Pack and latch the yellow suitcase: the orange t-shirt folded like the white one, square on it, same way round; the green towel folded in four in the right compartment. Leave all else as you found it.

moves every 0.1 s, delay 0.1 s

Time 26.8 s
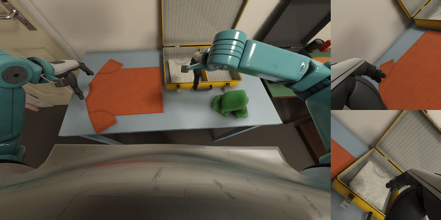C566 R532594333500600500502500600096t515488623i521606624m504606625e602559294 L421592321500600500498500400096t515512623i521394624m504394625e385586249 E501566

hold
B500504501
B501515502
B501529505
B501542507
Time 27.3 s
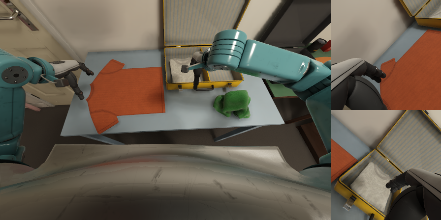C566 R531594333500600500502500600096t515488623i521606624m504606625e603559294 L421592321500600500498500400096t515512623i521394624m504394625e386586249 E501566

B501551509
B502558509
B502560510
B502558509
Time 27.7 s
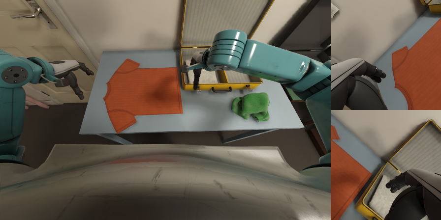C566 R532594333500600500502500600096t515488623i521606624m504606625e606559293 L421592321500600500498500400096t515512623i521394624m504394625e389586249 E501566

B502552509
B501543507
B501531505
B501517503
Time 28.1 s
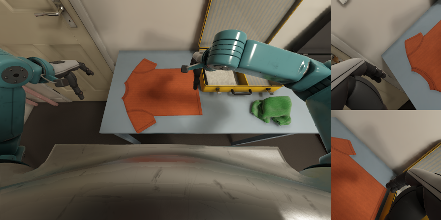C566 R532594333500600500502500600096t515488623i521606624m504606625e605559293 L421592321500600500498500400096t515512623i521394624m504394625e388586249 E501566

hold
hold
hold
hold
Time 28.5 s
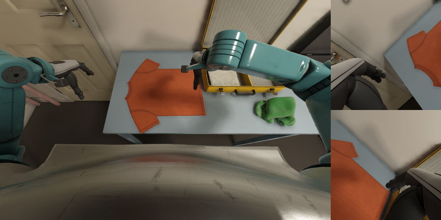C566 R532594333500600500502500600096t515488623i521606624m504606625e602559294 L421592321500600500498500400096t515512623i521394624m504394625e385586249 E501566

hold
hold
hold
R501501498501498500500t500505501i500495501m500495500 L502502500500502500500t500496501i500505501m500505500
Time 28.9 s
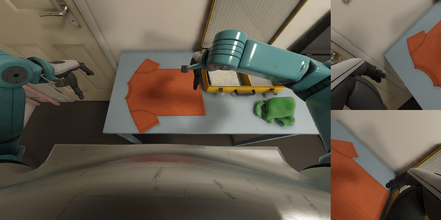C566 R532594333500600500502500600096t515488623i521606624m504606625e602559294 L421592321500600500498500400096t515512623i521394624m504394625e385586249 E501566

R502503497501495499500t500510501i500490501m500489500 L504505500500504500500t500490501i500510501m500511500
R504506495502492499500t500511501i500488501m500488500 L508509499500507500500t500489501i500512501m500512500
R505507493502490499500t500513500i500488500m500488500 L510511498501509500500t500487500i500512500m500512500
R506509491503487498500t500512500i500489500m500488500 L512513498501511500500t500488500i500511500m500512500
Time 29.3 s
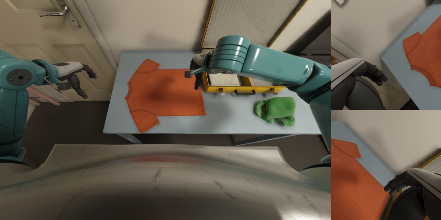C566 R533596332501600502494498600080t515499624i521594626m504595625e605559292 L424595321500600500491500400080t515501624i521406626m504405625e386586248 E501566

R506510490504486498500t500512500i500489500m500488500 L514514497501512500500t500488500i500511500m500512500
R506511490504485498500t500511500i500489500m500488500 L515515497501513501500t500488500i500511500m500512500
R506510491503485498500t500508500i500496500m500498500 L515515497501513501500t500492500i500504500m500502500
R506510491503485499500t500499500m500499500 L514515497501513500500t500501500m500501500
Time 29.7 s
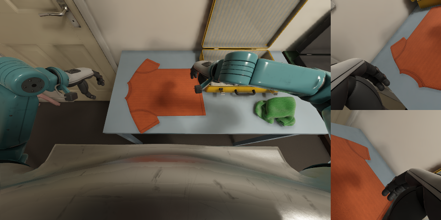C566 R535600328503600508473493596051t515513624i521579626m504580625e611559286 L429601320499600502473502404051t515486625i521421626m504420625e386588245 E501566

R507510490504485499500t500502500i500498500m500497500 L514514496500513500500t500498500i500502500m500502500
R507510490504485498500t500509499i500492499m500495499 L514514495500513500500t500491499i500508499m500505499
R506511491504485498500t500501500i500498500m500498500 L514513495501513500500t500499500i500502500m500502500
R505511492503485498500t500505500i500497500m500498500 L515513496501513500500t500495500i500503500m500503500
